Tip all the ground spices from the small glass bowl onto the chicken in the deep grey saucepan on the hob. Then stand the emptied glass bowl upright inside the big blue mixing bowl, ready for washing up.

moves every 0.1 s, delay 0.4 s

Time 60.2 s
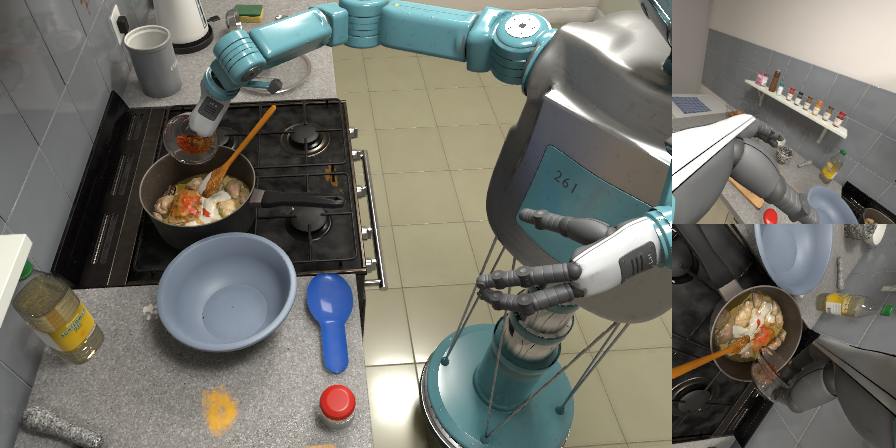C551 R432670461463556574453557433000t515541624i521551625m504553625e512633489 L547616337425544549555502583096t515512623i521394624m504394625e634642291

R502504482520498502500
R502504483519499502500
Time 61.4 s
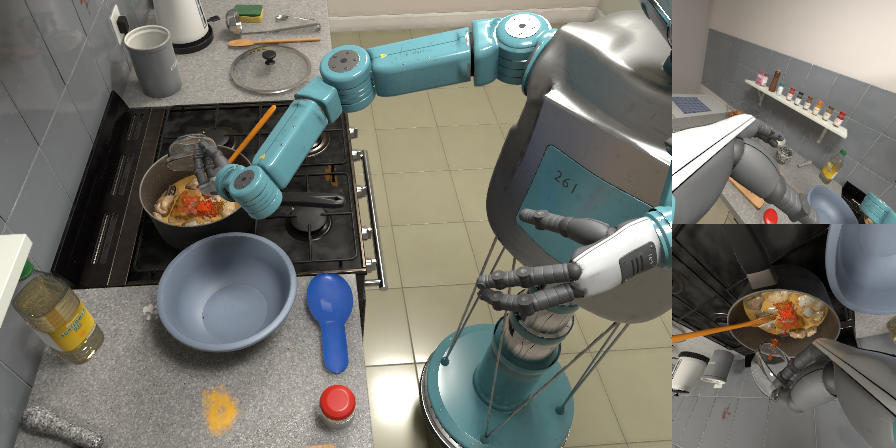C551 R435674441456477586450586497000t515540624i521550625m508553625e505644454 L547616337425544549555502583096t515512623i521394624m504394625e634642291

hold
hold
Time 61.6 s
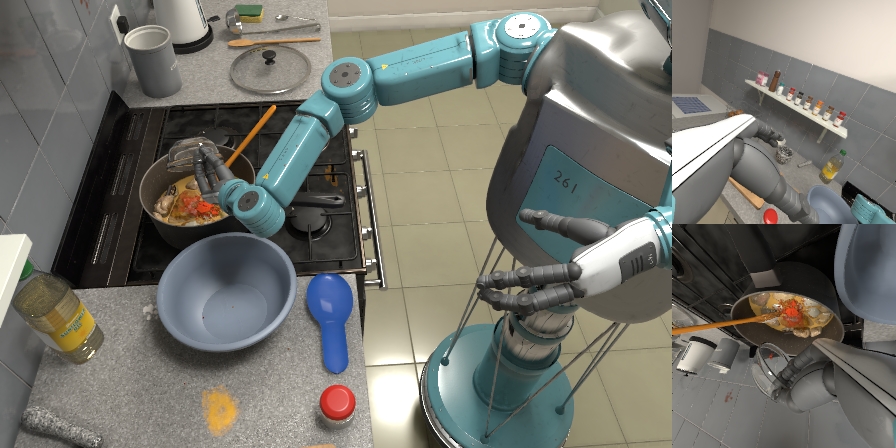C551 R435675439456465582448585509000t514540624i521550625m508553625e506646449 L547616337425544549555502583096t515512623i521394624m504394625e634642291

Rt507537479i497478488
R500499500
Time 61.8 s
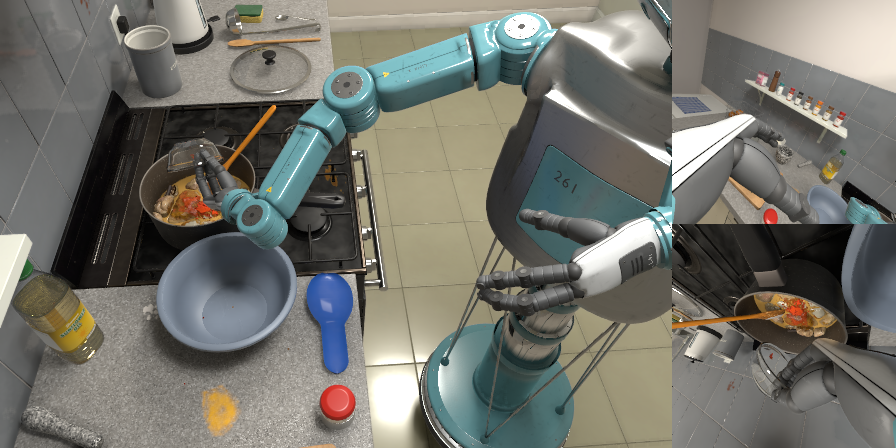C551 R435675437455457578447583515000t514540624i521550625m508553625e507648446 L547616337425544549555502583096t515512623i521394624m504394625e634642291

hold
hold
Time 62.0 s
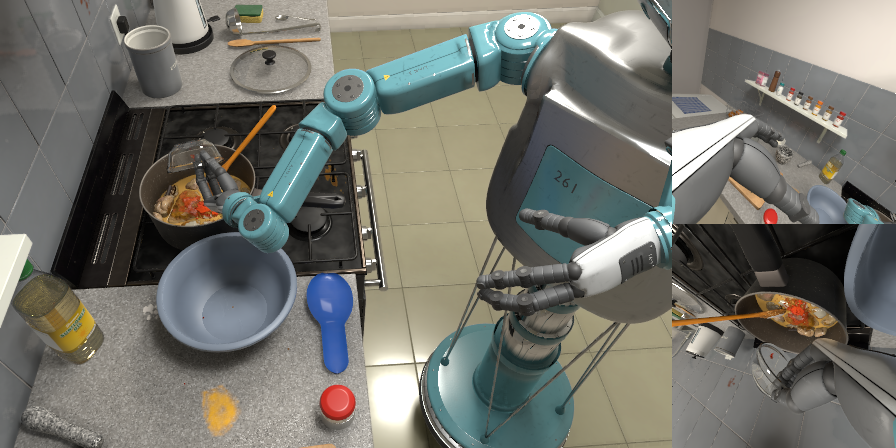C551 R435675437455455577447583517000t514540624i521550625m508553625e507649445 L547616337425544549555502583096t515512623i521394624m504394625e634642291

hold
hold
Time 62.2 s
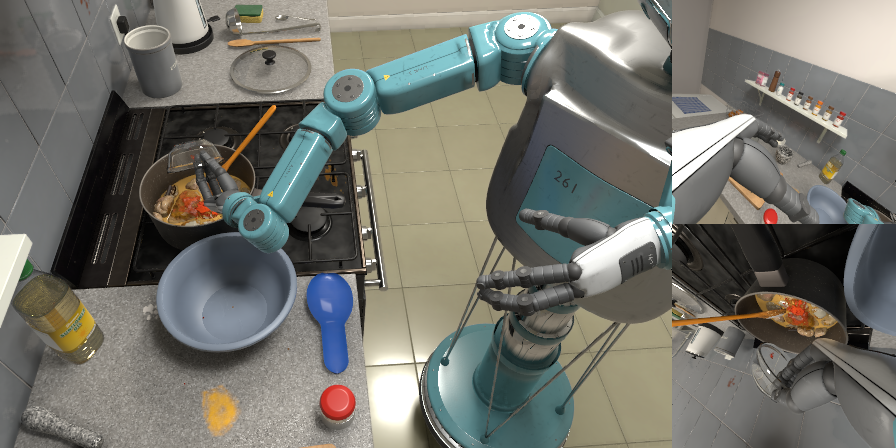C551 R435676437455456577447583517000t515540624i521550625m508553625e507649445 L547616337425544549555502583096t515512623i521394624m504394625e634642291

hold
hold
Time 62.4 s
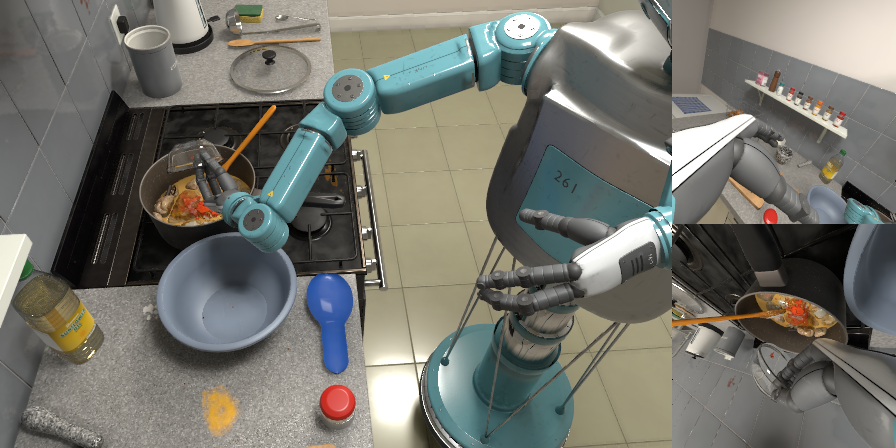C551 R435675437455456578447583517000t515540624i522550625m508553625e507649445 L547616337425544549555502583096t515512623i521394624m504394625e634642291

hold
Rt508537479i497478488m497485491
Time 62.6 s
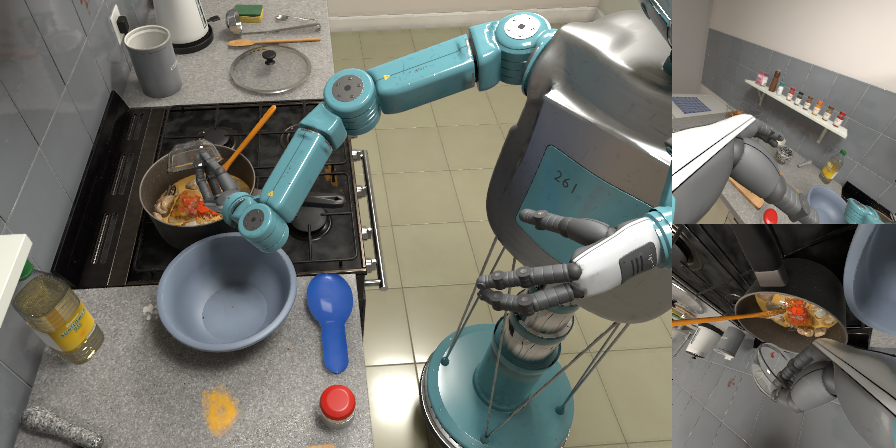C551 R435675437455456578447583517000t515540624i522550625m508553625e507649445 L547616337425544549555502583096t515512623i521394624m504394625e634642291

hold
hold
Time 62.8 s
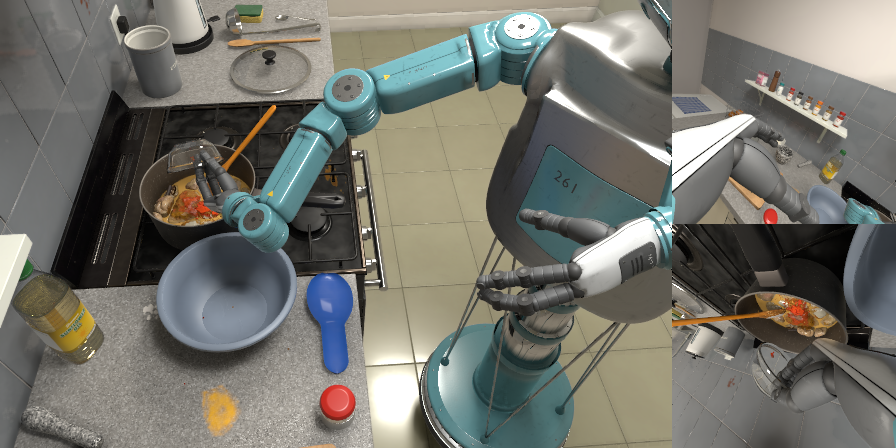C551 R435675437455456578447583517000t515540624i522550625m508553625e507649445 L547616337425544549555502583096t515512623i521394624m504394625e634642291

hold
hold
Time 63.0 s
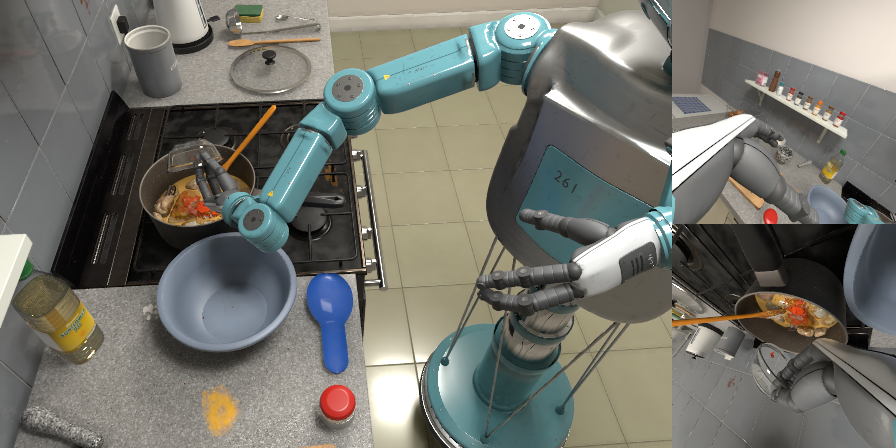C551 R435675437455456578447583517000t515540624i522550625m508553625e507649445 L547616337425544549555502583096t515512623i521394624m504394625e634642291

hold
hold
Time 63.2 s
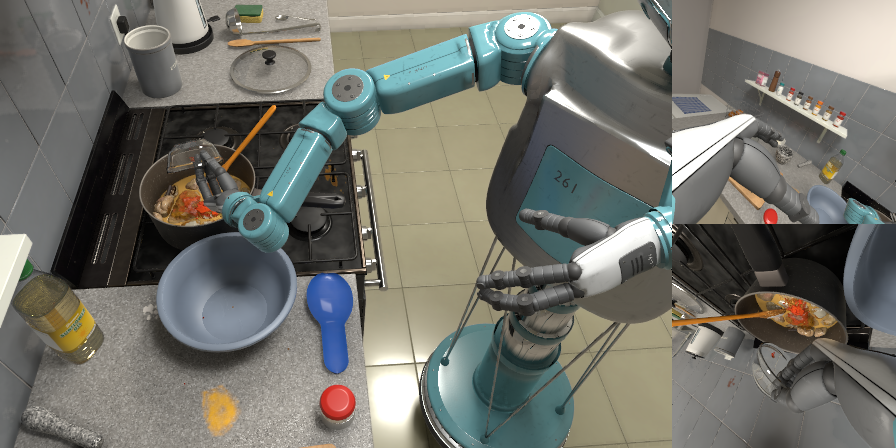C551 R435675437455456578447583517000t515540624i521551625m508553625e507649445 L547616337425544549555502583096t515512623i521394624m504394625e634642291

hold
hold
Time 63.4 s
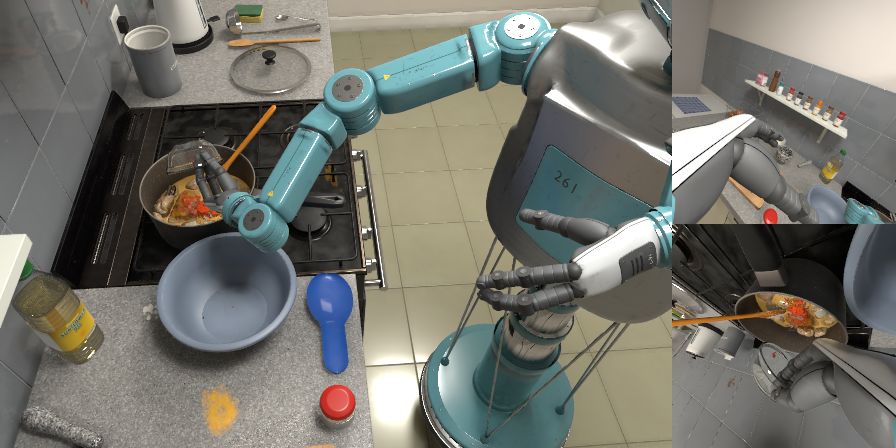C551 R435675437455456578447583517000t515540624i521551625m508553625e507649445 L547616337425544549555502583096t515512623i521394624m504394625e634642291

hold
hold
